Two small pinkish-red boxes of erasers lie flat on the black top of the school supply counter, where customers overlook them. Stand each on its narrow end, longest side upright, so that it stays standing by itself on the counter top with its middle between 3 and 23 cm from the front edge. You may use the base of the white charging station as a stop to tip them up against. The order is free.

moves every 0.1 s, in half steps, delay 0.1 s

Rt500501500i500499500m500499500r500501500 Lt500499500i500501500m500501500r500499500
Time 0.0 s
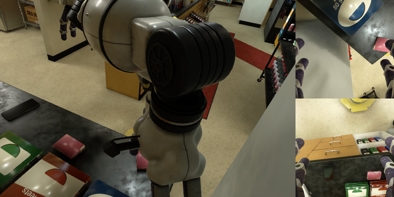C539 R433596475500600500585500447202t529383735i529616735m471616735r471384735e419535590 L515610308500600500473500596201t529617735i529383734m471383734r471617734e460546411

R496504497499498498500t500512500i500488500m500488500r500512500 L499502503500498500500t500488500i500512500m500512500r500488500
R493508495496496497500 L499502507503496501500i500512500m500512500r500488500
R484518486493490495500t500510500i500489500m500489500r500511500 L498504514506492499500t500489500i500511500m500511500r500489500
R477528476488484493500t500506499i500490499m500490499r500510499 L500508522509486500500t500494500i500511500m500511500r500489500
R468542462482476491500t500505500i500489500m500489500r500511500 L498514532513478498500t500495500i500511500m500511500r500489500
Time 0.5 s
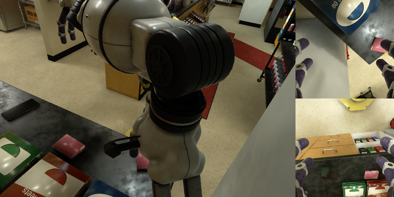C539 R431598473503600496588496452181t529396735i529603735m471603735r471397735e417538590 L515611310500600503468498595181t529603735i529397735m471397735r471603735e459547410

R465552446476470487500t500506500i500489500m500489500r500511500 L498518541517472498500t500495500i500511500m500511500r500489500
R467556427471466485500t500507500i500488500m500488500r500512500 L496522546519468498500t500493500i500511500m500511500r500489500e489520487
R471560408467462487500t500508500i500489500m500489500r500511500 L499528554523464498500t500492500i500511500m500511500r500489500e492514488
R481558396463462489500t500508500i500496500m500496500r500504500 L498530559527462496500t500492500i500511500m500511500r500489500e502500495
R490552389460464491500t500509500i500497500m500497500r500503500 L499532558528460493500t500492500i500511500m500511500r500489500e507494497
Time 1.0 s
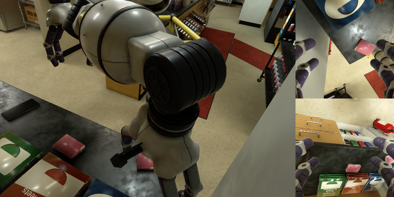C539 R423612453519596478596478486152t529407735i529585735m471585735r471415735e401557587 L514617324499598518442485580152t529593735i529415735m471415735r471586735e456552409

R502550386457464494500t500509500i500498500m500498500r500502500 L498534561529460490500t500491500i500512500m500512500r500488500e510490497
R507544386456466497500t500504500i500487500m500487500r500513500 L497536557528462489500t500491500i500510500m500510500r500490500e507494497
R516540386454468498500t500502500i500499500m500499500r500501500 L498538556527464487500t500491500i500505500m500505500r500495500e509490496
R519542384453470499500t500507500i500488500m500488500r500512500 L498542556527462487500t500491500i500503500m500503500r500497500e516482497
R523542382451472499500t500501500i500506500m500506500r500495500 L497544553526464485500t500490500i500502500m500502500e510492488
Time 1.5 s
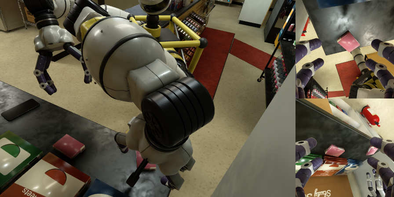C539 R426624421537582456592475529136t529416735i529578735m471578735r471421735e392583574 L513626341498591540415477548125t529579735i529428735m471428735r471572735e457551409

R528542384449474500500 L499548549527464482500t500499500i500507500m500507500r500493500e506502484
R527542387453480503500t500497500 L498550546526466481500t500490499i500522498m500522498r500478498e502510477
R530548388457484503500 L500554545526466481500t500496500i500506500m500506500r500494500e505510473
R531550394463488502500 L500556536523470480500t500498500i500494500m500494500r500506500e501516470
R526552412472494502500 L500552527521476483500e499520467
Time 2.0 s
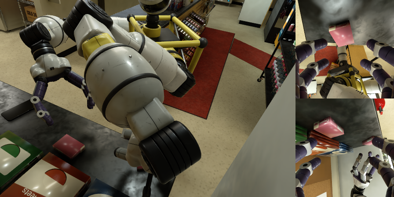C539 R435635390550562439581492558140t529417735i529583735m471583735r471418735e392611557 L512640355496580560401487511101t529568735i529441734m471441734r471559734e457552405

R519548433481500502500 L499542521517480485500t500502500e507510470
R513546454489502501500r500499500 L502536513514484487500e509506473
R507538470 L501526506509488491500e506506479
R503526483 L499516503505492496500e507498488
R500512496498504501500 L499508503501496497500e509490496
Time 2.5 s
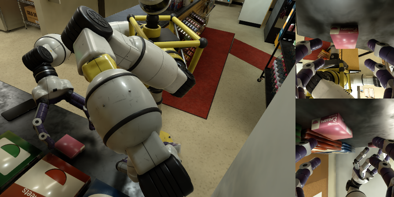C539 R439647376552555435579499562140t529417735i529583735m471583735r471418735e398625546 L512649359495571571400499494114t529570735i529430734m471430734r471570734e458556398

R502504499 L501502502
hold
hold
Lt500499500i500501500m500501500r500499500
R498502501 L498502501t500495500i500505500m500505500r500495500
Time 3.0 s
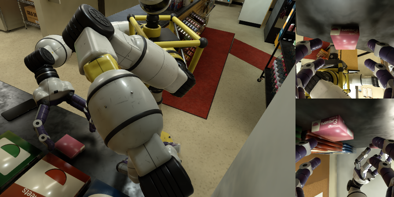C539 R439648375551555433580500561140t529417735i529583735m471583735r471418735e398626547 L512650359495571571400500493114t529570735i529430734m471430734r471570734e459555397

R499508498 L498508501
R499510498500502500500 L498512501500498500500t500495500i500505500m500505500r500495500
R500510500 L498512501t500499500i500502500m500502500r500498500
R500510500 L499510503500498500500t500491499i500513499m500513499r500487499
R500510500500502500500 L499510503500498500500t500498500i500503500m500503500r500497500
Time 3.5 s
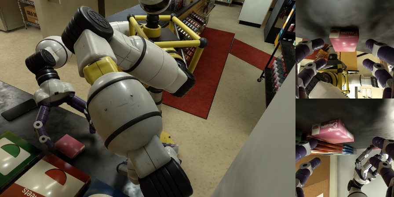C539 R439650375550555433580500560140t529417735i529583735m471583735r471418735e398627547 L512652360494571570400500492103t529565735i529436734m471436734r471564734e459556397

R499510498 L498512501500498500500t500490499i500514499m500514499r500486499
R500510500500502500500 L498512501500498500500t500503501i500495501m500495501r500505501
R500512500 L501512502500498500500t500503500
R500512500 L501510502
R500510500 L500510500
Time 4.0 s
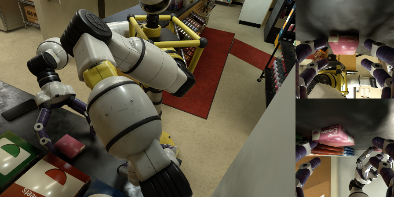C539 R439653375549555432581500559140t529417735i529583735m471583735r471418735e397628548 L511655360493570571400500490097t529562735i529439735m471439735r471561735e458558395

R500508500 L499510498e504498498
R500498500 L500500500e501498502
Li500498500
hold
Li500499500
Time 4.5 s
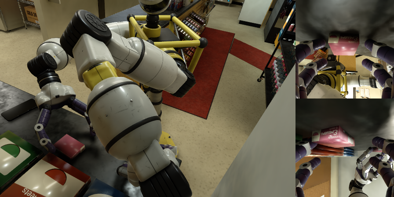C539 R439654375549555432581500559140t529417735i529583735m471583735r471418735e397629548 L511656360493571570401500490100t529563734i529437735m471438735r471562735e458558396

hold
hold
R499500503t500511500i500490500m500490500r500510500 Lt500489500i500511500m500511500r500489500
R497500504t500512500i500489500m500489500r500511500 Lt500488500i500512500m500512500r500488500
R495500509t500504500i500489500m500489500r500511500 L499500498t500488500i500512500m500512500r500488500
R495502512t500492500i500488500m500488500r500511500 Lt500488500i500512500m500513500r500487500
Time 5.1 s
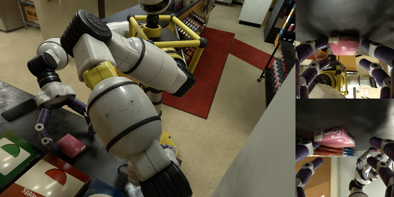C539 R439654376549555432581500559121t529427735i529574735m471574735r471426735e397629549 L511656360493571570401500490081t529553734i529446735m471447735r471553735e458558395

R495502512i500488500m500488500r500512500 L500500500t500488500i500512500m500513500r500487500
R495502512i500488500m500488500r500512500 Lt500488500i500512500m500513500r500487500
R493502512t500503500i500496500m500496500r500504500 Lt500498499i500505499m500504499r500496499
R493502512t500511500i500494499m500494499r500506499 Lt500491497i500516496m500510496r500490496
R493502512t500508500i500495500m500495500r500505500 Lt500484494i500526492m500518493r500482493
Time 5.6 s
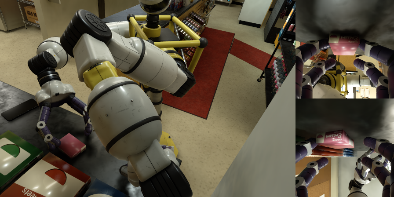C539 R437654379549555432581500558115t529420735i529561735m471561735r471440735e394629552 L511656360493571570401500490066t529544735i529453735m471462735r471538735e458558395

R497502512t500513500i500495500m500495500r500505500 Lt500481495i500528492m500521493r500479493
R496502511t500505499i500491499m500491499r500509499 Lt500478494i500531492m500517495r500483495
R496502506t500513499i500481497m500481497r500519497
Rt500520498i500471494m500471494r500529494 Lm500504499
Rt500521498i500473494m500473494r500527494 Lm500501500r500499500
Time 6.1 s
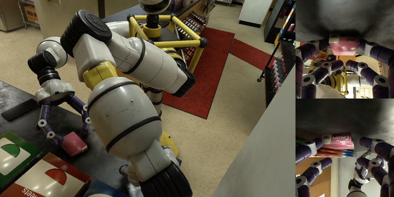C539 R436655382549555432581500559082t529437734i529544733m471544733r471456733e393630555 L511656360493571570401500490062t529543734i529454735m471485727r471515727e458558395

Rt500505501i500516503m500516503r500484503
Ri500523504
Ri500525503
Ri500510501m500509501
Rt500499500i500499500
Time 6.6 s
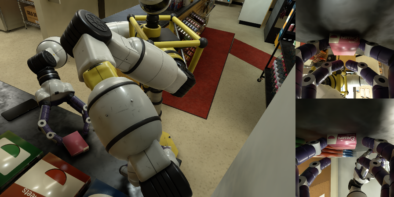C539 R436655381549555432581500559087t529446735i529558735m471554735r471446735e393630554 L511656360493571570400500490062t529543734i529454735m471486727r471515727e458558395

R500500496500498500500
R499502489500492500500
R500502487500488500500
R500502487500490500500t500501500i500498500m500499500r500501500
R502500490500494500500t500512500i500488500m500488500r500512500
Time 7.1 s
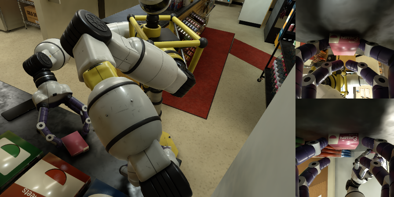C539 R436655380554554436577500564085t529445735i529555735m471554735r471445735e396631550 L511656360493571570401500490062t529543734i529454735m471486727r471515727e458558395

R502500495i500487500
Rt500512500i500487500m500488500r500512500
Rt500500499i500499500m500488500r500513500
Rt500505498i500492497m500495498r500505498
Rt500513497i500481495m500487496r500513496
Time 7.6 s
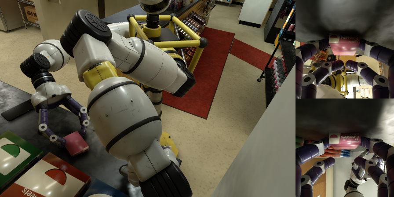C539 R436655379555555437576500565067t529454735i529547736m471538735r471462735e398632547 L511656360493571570400500490062t529543734i529454735m471486727r471515727e458558395

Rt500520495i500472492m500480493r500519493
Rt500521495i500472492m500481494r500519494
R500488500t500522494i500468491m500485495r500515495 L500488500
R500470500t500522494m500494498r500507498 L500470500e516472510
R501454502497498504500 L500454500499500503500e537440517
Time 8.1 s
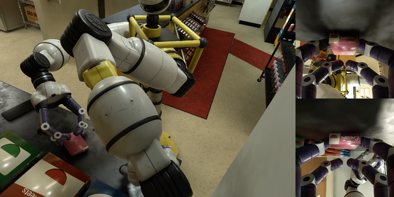C539 R436654378555555436576500565063t530457734i529545734m471516727r471484727e397631548 L511654360493571571401500490062t529543734i529454735m471486727r471515727e458558396

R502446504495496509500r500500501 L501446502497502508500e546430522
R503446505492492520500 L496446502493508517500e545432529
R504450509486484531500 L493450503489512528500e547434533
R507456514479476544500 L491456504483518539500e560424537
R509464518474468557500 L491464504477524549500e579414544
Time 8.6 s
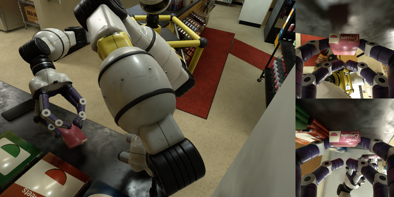C539 R437640380550558436568519571041t529466732i529533732m471515727r471484728e397622548 L510641360487574566401484498062t529542734i529454735m471486727r471515727e469541403

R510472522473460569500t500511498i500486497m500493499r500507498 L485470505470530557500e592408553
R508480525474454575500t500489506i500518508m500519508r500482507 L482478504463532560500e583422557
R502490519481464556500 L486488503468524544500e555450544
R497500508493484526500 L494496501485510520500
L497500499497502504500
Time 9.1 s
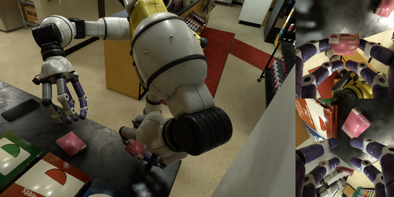C539 R438635386536568436517563576036t529468734i529530733m471530734r471470734e396610552 L505635361466579551422446531062t529542734i529454735m471486727r471515727e489521415

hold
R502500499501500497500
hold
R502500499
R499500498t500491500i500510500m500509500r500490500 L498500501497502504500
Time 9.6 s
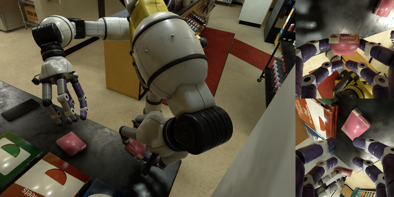C539 R438635385536569437517562577041t529467735i529533734m471534735r471467734e396610552 L505636361466579551421447531062t529542734i529454735m471486727r471515727e489520416

R498502496502504495500t500479500i500522500m500521500r500478500 L496500500492506511500
R498504492503510488500t500476500i500524500m500524500r500476500 L491502500481514520500
R497508484506516479500t500484500m500517500 L485504501467526534500e534472537
R495512480508522471500 L479508502455532544500e539468548
R492516475512526465500 L472514498441538549500
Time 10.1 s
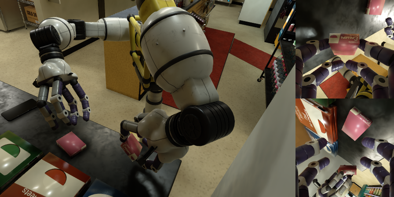C539 R437636383538567436527558577088t529443735i529556734m471556735r471444735e397612550 L503636360460580544435441547062t529542734i529454735m471486727r471515727e495516420

R495520476513526463500 L469518495436538547500
R497524479513526463500 L467518492433536541500e597456553
R495530485515528462500 L467520492435534536500e576468543
R495532489515528462500 L467524492439530530500e518490529
R497532493513526463500 L471528492446522522500e464510513
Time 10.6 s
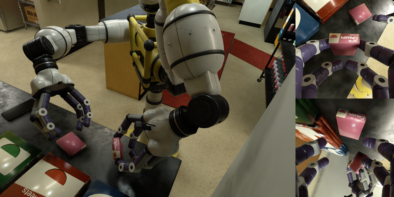C539 R436643377545561435565527571091t529442735i529559734m471558735r471441735e398618547 L492642357436575515487470595062t529542734i529454735m471486727r471514727e516506432

R496532495513522467500 L479532493458516514500e447516501
R497524499511516472500 L487526495470510508500e454518493
R502514499506510481500 L494518496485506505500e462514490
R497508499505506491500 L496512497492502502500e471512490
R497504499503504496500 Le482506495
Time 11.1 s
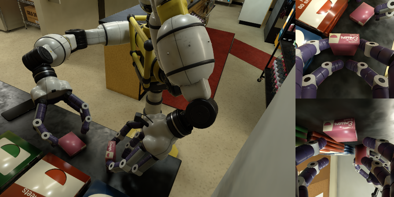C539 R436649376550556433580501560091t529442735i529559734m471558735r471441735e397626548 L487649355429571501501499600062t529542734i529454735m471486727r471514727e507509431

hold
L501500502502500499500
hold
R500502500
R502506499 Le484508499
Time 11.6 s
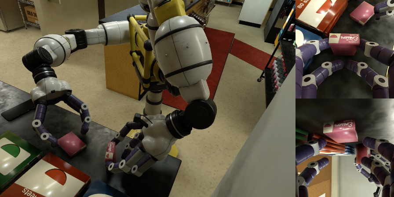C539 R436649376549556433581500559091t529442735i529559734m471558735r471441735e397626548 L487649355430571501500500600062t529542734i529454735m471486727r471514727e505509430

R502510499 Le471514496
R501512497 Le468516493
R501510497 L500502500e470514493
R501510497 Le471514492
R501512497 Le471516492
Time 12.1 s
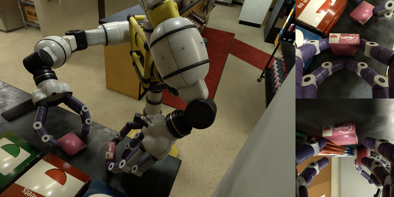C539 R436652376549556433580500559091t529442735i529559734m471558735r471441735e397627547 L487650355430571500500500600062t529542734i529454735m471486727r471514727e498512429

R499512498 L498502501e471518492
R500512500 L498504501e473516491
R500510500 Le484510490
R500510500 L502504499
R500506500 L502504499
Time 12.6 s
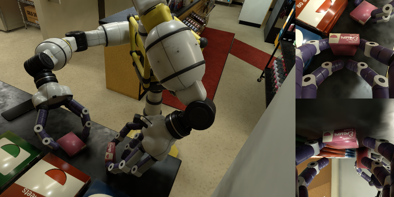C539 R436655375549556433581500559091t529442735i529559734m471558735r471441735e398629547 L487650355430571501500500600062t529542734i529454735m471486727r471514727e491516428

L500504500
L500506500
L500500500
hold
hold
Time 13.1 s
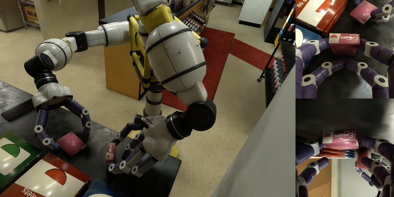C539 R436655375549556433581500559091t529442735i529559734m471558735r471441735e398629547 L487651355429571500500500600062t529542734i529454735m471486727r471514727e491516427

hold
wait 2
R502500504 Lt500490498i500516497
R503500510 Lt500501500i500501500
R501500515 Lt500502500i500498500m500498500r500502500
R501500520 Lt500504500i500496500m500495501r500505501
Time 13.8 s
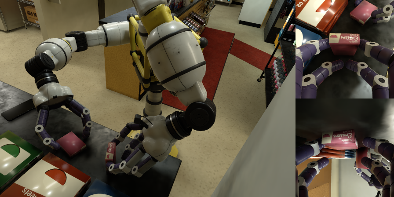C539 R437655376549556433581500559091t529442735i529559734m471558735r471441735e397629548 L487651355429571501500500600064t529544735i529454735m471486727r471514727e491516427

R503500521 Lt500509500i500490500m500480504r500520504
R503500521 Lt500517500i500484500m500467506r500533506
R502500517 Lt500510500i500490500m500469506r500531506
R501500511 Lt500502500i500499500m500478504r500522504
Lt500496500i500505500
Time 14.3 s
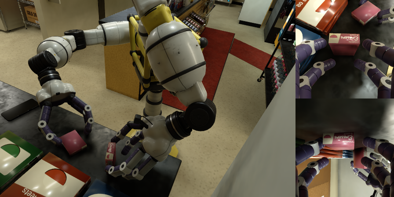C539 R437655381549556433581500559092t529441735i529559734m471558735r471441735e393629554 L487651355429571501501499600094t529559735i529439735m471456733r471544733e491516427

R501500502 Lm500495501r500505501
Lm500497500
Rt500506500i500494501m500494500r500506500 Lr500502500
Rt500512500i500488501m500488500r500512500
Rt500512500i500488500m500488500r500512500
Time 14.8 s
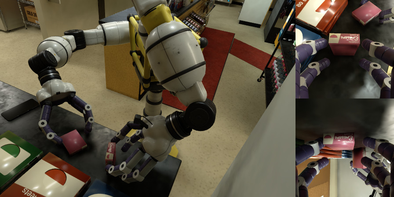C539 R437655382549556433581500559090t529442735i529558734m471558735r471442735e393629554 L487651355430571501500500600086t529556735i529444735m471445735r471554735e491516427

Rt500501500i500488500m500488500r500512500
Ri500487500m500488500r500512500
Ri500499500m500488500r500512500
Rt500508499i500496499m500497499r500503499
Rt500517497i500489496m500490496r500510496
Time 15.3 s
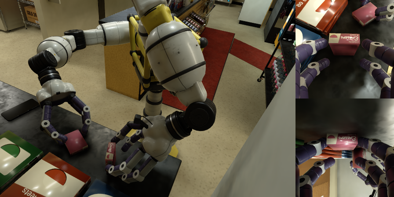C539 R437655382549556433581500559068t529448735i529541735m471541735r471459735e393629554 L487651355430571501500500600086t529556735i529444735m471445735r471555735e491516427

Rt500523495i500476493m500482493r500518493
Rt500520495i500473491m500481493r500519493
Rt500522494i500469490m500484495r500516495 L500498500t500506500i500495499m500494500r500506500
Rt500522495i500469491m500492498r500508498 L502490499t500507500i500493499m500492500r500508500
Rr500503500 L504478500
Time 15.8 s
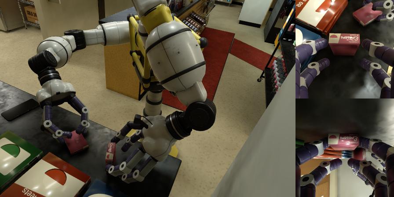C539 R437655382549556433581500559063t529454734i529542734m471518727r471482727e393629554 L487651355430571501500499600087t529556735i529443735m471444734r471556735e491516427

Ri500471492 L512458501i500497500
L516440501t500501500r500501500e489500532
L520426499e473510531
L517424498e488504530
L517426498
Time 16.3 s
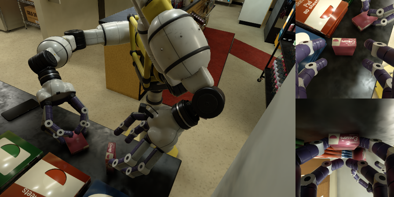C539 R437655382549556433580500559062t529455735i529543735m471514727r471485727e393629554 L491638355430571500500500600099t529562735i529437734m471437734r471563735e488516435

L518430500
L513450500
L508472498
L504488498
hold
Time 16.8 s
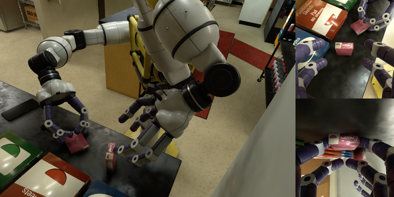C539 R437655382549556433580500559062t529455735i529543735m471514727r471485727e393630554 L494623355430572500500500600100t529562735i529437734m471437734r471563735e490515442

hold
hold
R500482500
R500464500
R500450500497498504500
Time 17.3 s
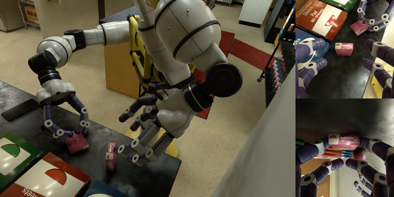C539 R437654382549556433581500559062t530455735i529543735m471514727r471485727e393629554 L495622355430571501500499600100t529562735i529437734m471437734r471563735e491514442

R501448502495496509500
R504448505494490519500
R507450505488484530500
R509456509483476542500
R508464512479470553500
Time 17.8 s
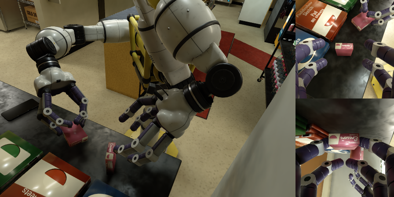C539 R437642383547558433577511563062t530455735i529543735m471514727r471485727e394619553 L495622355430571501500499600100t529562735i529437734m471437734r471563735e491514442

R507472514477464562500
R511478517477456571500
R507488519481452571500
R502496517483452570500
R499502516484450572500
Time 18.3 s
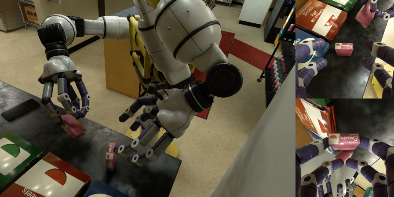C539 R439635387532568434524561575062t530455735i529543735m471514727r471485727e394608555 L495622355429571501500499600100t529562735i529437734m471437734r471563735e491514442

R495510518489450570500
R491514518492446571500
R487514515495444572500
R483514515498444570500
R483514515501444566500
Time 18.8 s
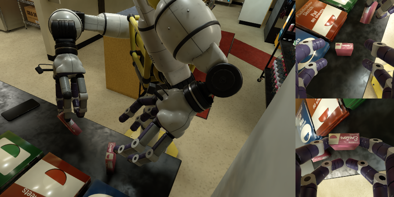C539 R436638392515576437443559558062t530455735i529543735m471514727r471485727e395599556 L495622355430571501500499600100t529562735i529437734m471437734r471563735e491514442

R481516511504446563500
R480518510506450557500
R484522508508458547500 L500500500
R485522505506470535500
R490520503505478524500
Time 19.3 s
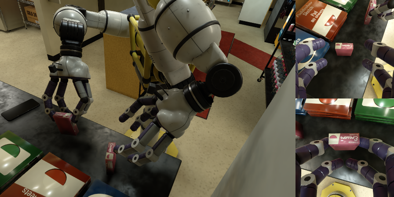C539 R430643395500582442402512518062t530455735i529543735m471514727r471485727e398593555 L495622355430571501500500600100t529562735i529437734m471437734r471563735e491514442

R495516503503488514500
R498512501502494508500
R498506501
R500502500
hold
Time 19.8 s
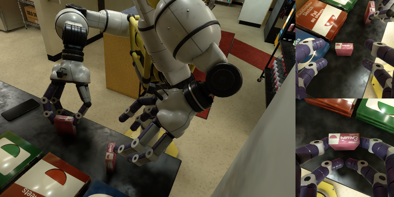C539 R429647395496583444400498505062t530455735i529543735m471514727r471485727e399592555 L495622355430571501500500600100t529562735i529437734m471437734r471563735e491514442

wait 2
R500502500
R500506500
R500508500
R500506500
R500506500
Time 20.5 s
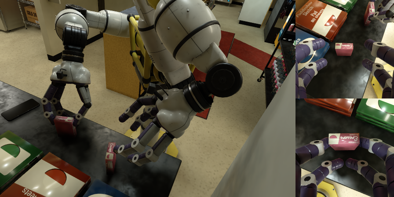C539 R429648395496583444400499506062t530455735i529543735m471514727r471485727e398593554 L495622355430571501500500600100t529562735i529437734m471437734r471563735e491514442

R500506500
R498508501
R498506501
R500500500
hold
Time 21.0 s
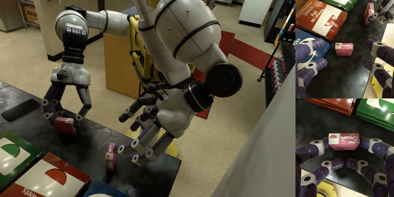C539 R429649395496583444400499506062t530455735i529543735m471514727r471485727e398594555 L495622355430571501500500600100t529562735i529437734m471437734r471563735e491514442

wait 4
Rt500517496i500474493
Rt500507499i500489498
Rt500499500i500501500m500501500r500499500
Rt500497500i500503500m500503500r500497500
Rt500496500i500504500m500505501r500495501
Rt500487500i500513500m500529505r500472505
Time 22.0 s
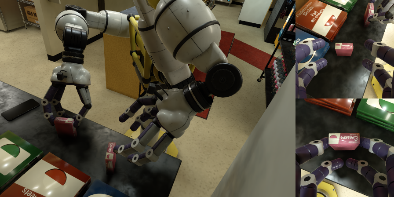C539 R429649395496583444400499506067t530453735i529546735m471515727r471484727e398594555 L495622355430571501500500600100t529562735i529437734m471437734r471563735e491514442

Ri500515499m500533506r500468506
Rt500494499i500508499m500530505r500471505
Rt500502500i500500499m500517503r500484503
Rt500504500i500496500m500508502r500492502
Rt500498500i500502500m500509501r500491501
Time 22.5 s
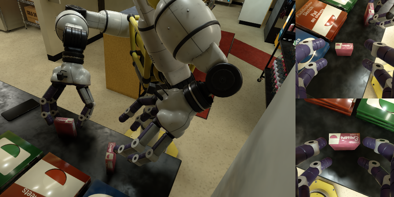C539 R429649395496583444400499506090t530442734i529558734m471551733r471449734e398593554 L495622355430571501500500600100t529562735i529437734m471437734r471563735e491514442

R500492504t500493500i500506501m500510501r500490501
R502480513r500492500
R501458524i500504500
R503438534
R505422542
